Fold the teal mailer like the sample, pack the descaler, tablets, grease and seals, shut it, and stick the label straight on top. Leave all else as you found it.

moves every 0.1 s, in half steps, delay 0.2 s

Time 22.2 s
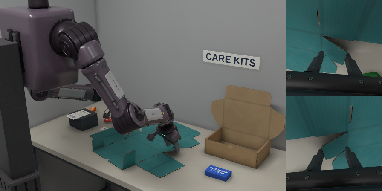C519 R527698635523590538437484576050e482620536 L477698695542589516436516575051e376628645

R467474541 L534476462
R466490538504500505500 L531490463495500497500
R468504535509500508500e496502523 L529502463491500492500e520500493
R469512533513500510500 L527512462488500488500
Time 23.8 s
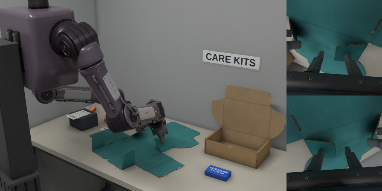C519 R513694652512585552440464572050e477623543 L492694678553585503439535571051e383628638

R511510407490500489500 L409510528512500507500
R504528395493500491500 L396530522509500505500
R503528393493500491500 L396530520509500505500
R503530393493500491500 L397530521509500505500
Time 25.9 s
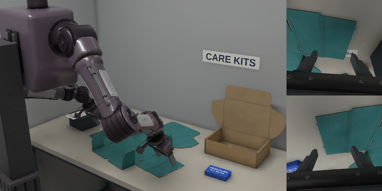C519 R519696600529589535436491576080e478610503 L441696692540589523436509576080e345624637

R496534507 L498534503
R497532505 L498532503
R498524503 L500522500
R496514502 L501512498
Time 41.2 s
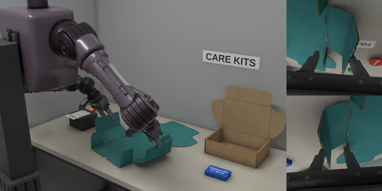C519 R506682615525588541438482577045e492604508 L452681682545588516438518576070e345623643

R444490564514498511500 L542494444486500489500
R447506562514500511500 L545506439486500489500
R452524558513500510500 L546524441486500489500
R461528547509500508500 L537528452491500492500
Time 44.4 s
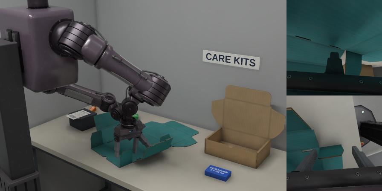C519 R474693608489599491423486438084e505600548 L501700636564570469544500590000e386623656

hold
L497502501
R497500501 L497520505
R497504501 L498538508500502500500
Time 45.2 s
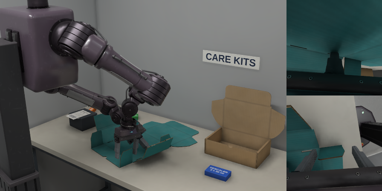C519 R474696608489599491423486438084e504600549 L502705637565569468544500590000e390622655

R521484519
R524472519504500498500
R527470521505500496500
R532472524504500493500
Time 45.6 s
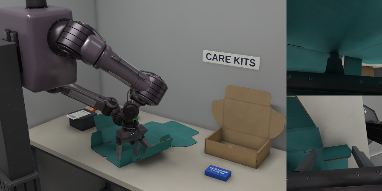C519 R477697612490599491423487438085e503601552 L504705637567567468545499590000e393622654

R537476529504500493500
R541482533507500492500
R544488535507500492500
R547494535505502491500
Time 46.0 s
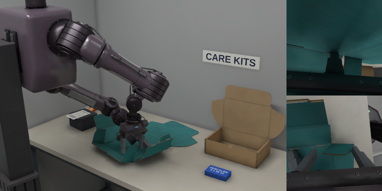C519 R482691616493600494423490437085e505598554 L504705637567567468544499590000e393622654

R546502532505502491500
R543512530507500492500
R539518528507500492500
R533518522505500491500
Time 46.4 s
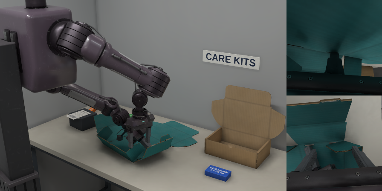C519 R490688623496600496422495437085e506596557 L504705637567567468544499590000e393622654

R516486509505500491500
R506452501508500491500
R534454525508500491500
R568480554507500492500
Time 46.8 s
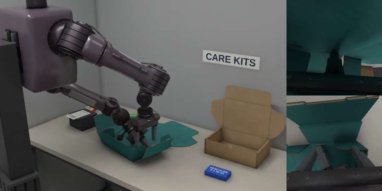C519 R496688627500600499422499437085e506595559 L505705637567566467544499590000e393622654

R582496569506500494500
R583508568503500495500
R565536552504500493500
R542564532506500494500
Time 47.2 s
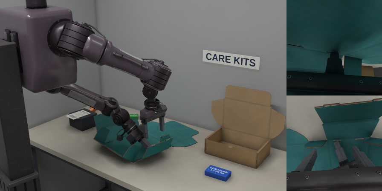C519 R508682637506600504422507437084e507591564 L505705637567567468544499590000e393622654

R519574511506500494500
R504568500
R491540492
R484506488500500500500
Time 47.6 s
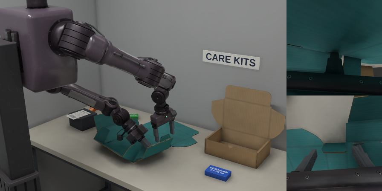C519 R519694645510599507423512438084e501593573 L505705637567566467544499590000e392622654

R481482482495500504500e514490492
R475472479490500513500
R470470476488500516500
R464472470485500517500
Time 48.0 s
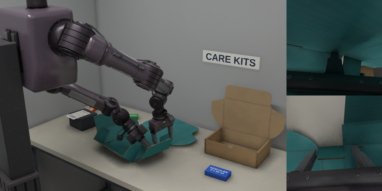C519 R517696644510599507423512438085e501594572 L505705637567566467545499590000e392622654

R459476467484498519500
R456482465483500520500
R455490462483500520500
R455496462483500520500
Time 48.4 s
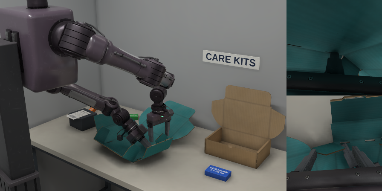C519 R511689640499600499422499437085e503591572 L505705637567566467545499590000e392622654

R456504460483500520500e495494520
R457512463483500520500e493490524
R462520466483498520500e485498526
R467528469484500519500e480502530 L484536500
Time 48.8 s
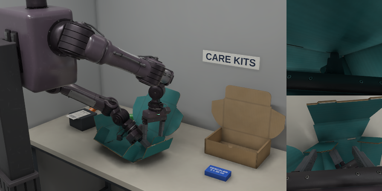C519 R503686633487599490423484439084e503590573 L504705637567567468544499590000e392622654

R480530479489500514500e482504527 L480524502
R494528490e485504521 L475506504
L460478502
L449448496
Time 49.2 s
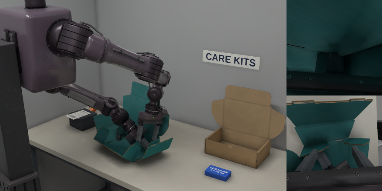C519 R497687628478596483425472440083e502588576 L503705637566567468545499590000e392622654

L437442481
L428454465e413498514
L428464453
L430472445
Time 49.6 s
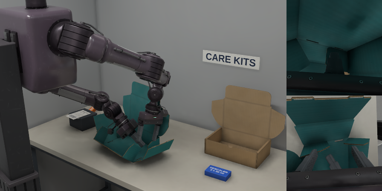C519 R497687628478596483425472440082e503588576 L491696635564570469544499590000e376623658

L432482439
L435490436
L439500434
L443514436
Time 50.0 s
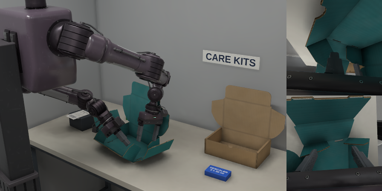C519 R497687628478596483425472440082e503588576 L475690624564570469544500590000e358622658

L456538449
L471558467
L489542484
hold
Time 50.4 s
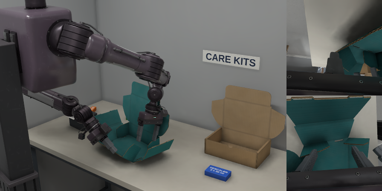C519 R497687628478596483425472440082e503588576 L462693610564570469544500590000e348621653

hold
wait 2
L503502502
L505504503
L507504504
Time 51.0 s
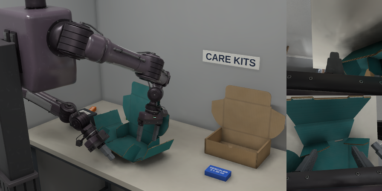C519 R497687628478596483425472440082e503588576 L461698608564570468544500590000e348622651

hold
hold
L505502503
L514510511498500499500
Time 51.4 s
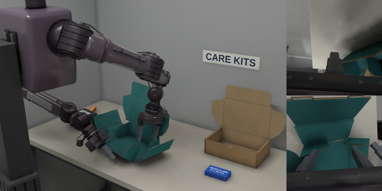C519 R497687628478596483425472440082e503588576 L461699608564570468544500590000e349622651

L527516518498498499500
L530504520
L527486518
L525478521
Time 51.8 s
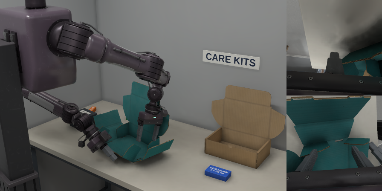C519 R497687628478596483425472440082e503588576 L464700610565569468544500590000e351623651

L528478523
L530482524
R496526491495500504500 L531484525
R496530491499498497500 L530490524
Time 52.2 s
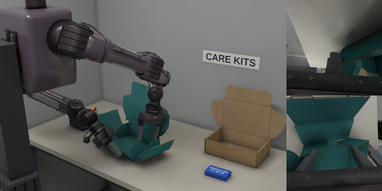C519 R497687628478596483425473440083e503588576 L469696614565569468544500590000e354623653

R499532490505498491500 L528492523
R499538490510498487500 L519496516
R497540489514498485500
R495542488514498485500
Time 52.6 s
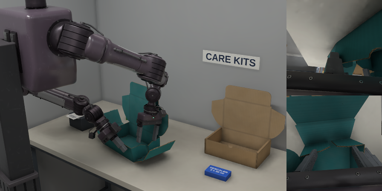C519 R497688629485598487423480439083e505588572 L474694619564569468544500590000e358623655

R495542488510500487500 L501494503
R494540487500500496500 L474476501
R490540485497500501500 L445460507499498502540
L441460542498484503540
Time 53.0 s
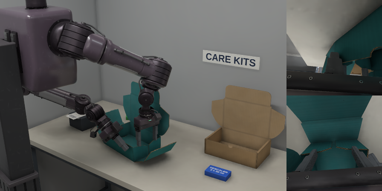C519 R498690629500600501422501437083e509589563 L476693620565569468544500590000e359623655

L453468577496470507540
L460472592495466509540
L462472596495464509540
L460474595495464509540e456458527
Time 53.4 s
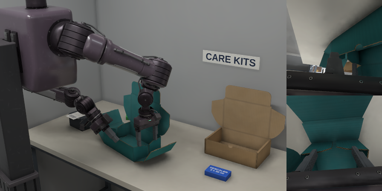C519 R498690629501600501422501437082e509589563 L464685629566571475533503595002e345617659

L460474595496464507539
L460472595498464508500
L460474592497464510500
L461476593495464509500
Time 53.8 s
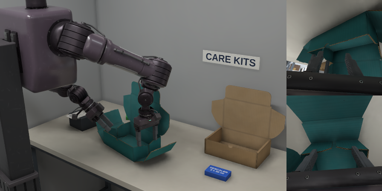C519 R498690629501600500422501437082e508589563 L455679650566574491505508600060e335608664

L462480596495466509500
L465486598497466510500
L471492601497464510500
L480504602495464509500
